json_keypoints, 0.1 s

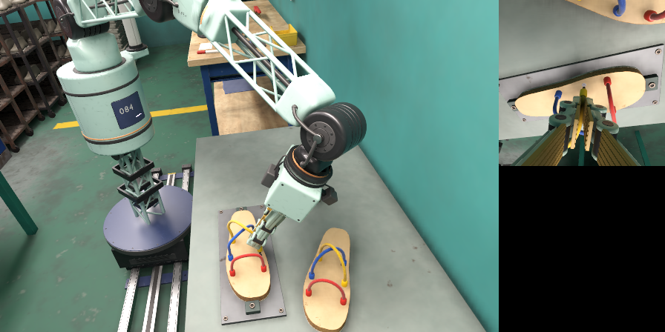R 941 -231 873, -43 -17 -89, 36 -93 0, 5. Base. Camera 1294 -630 1465, -54 61 -59, 79 61 -9
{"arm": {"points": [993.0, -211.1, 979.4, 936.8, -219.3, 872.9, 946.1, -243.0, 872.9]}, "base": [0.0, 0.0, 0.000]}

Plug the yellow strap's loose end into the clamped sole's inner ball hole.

{"arm": {"points": [991.9, -210.3, 975.3, 937.5, -220.9, 868.4, 944.8, -239.5, 868.4]}}
